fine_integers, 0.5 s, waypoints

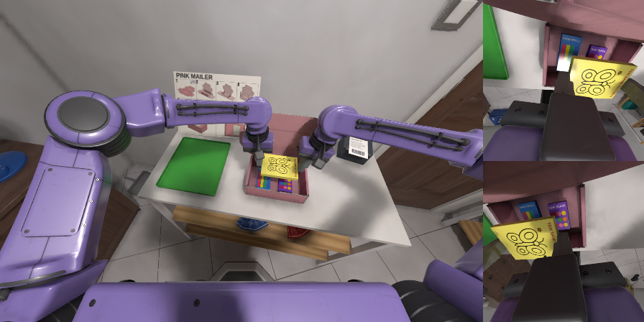R 462 -214 143, 3 14 -99, -18 -97 -14, 0. L 489 -67 141, -3 -13 -99, -18 -97 14, 0. Base. Head 0 52. Camera 126 -1 610, 61 0 -79, 0 -100 0
46232,-21366,14253,-29882,2691,-209,0,48927,-6723,14124,29930,-2764,-318,0,0,0,0,-10,9087

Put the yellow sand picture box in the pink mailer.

47051,-21567,13442,-29782,2685,-299,0,49655,-7371,13290,29808,-2806,-254,0,-3,0,-3,-10,9087
